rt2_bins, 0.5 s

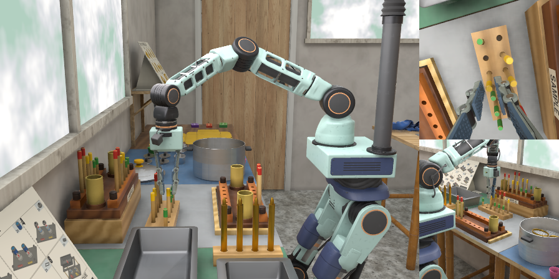R 596 208 126, 0 0 -100, 100 1 0, 23. Base. Camera 490 1442 541, -2 -98 -21, -100 2 0

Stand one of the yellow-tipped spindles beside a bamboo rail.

0 128 128 128 128 128 128 255 128 128 128
